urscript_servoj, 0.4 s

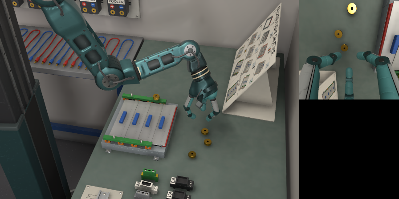R joints -19 15 88 -34 -83 -122, 498 81 89, 0 0 -100, -75 66 1, 43, tips 0 -30 152, 26 15 153, -26 15 153. Torso joints 829. Base. Camera 419 -914 1022, -8 75 -66, 100 7 -4
servoj([-0.3341, 0.2683, 1.5395, -0.5923, -1.4426, -2.1231])
rq_move(181)
set_thumb([0.000, -0.030, 0.152])
set_index([0.026, 0.015, 0.153])
set_middle([-0.026, 0.015, 0.153])
set_torso([0.829])
set_base([0.000, 0.000, 0.0000])

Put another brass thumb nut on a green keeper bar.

servoj([-0.2998, 0.2938, 1.4204, -0.5888, -1.3319, -2.1186])
set_index([0.026, 0.015, 0.152])
set_middle([-0.026, 0.015, 0.152])
set_base([0.000, 0.000, -0.0004])
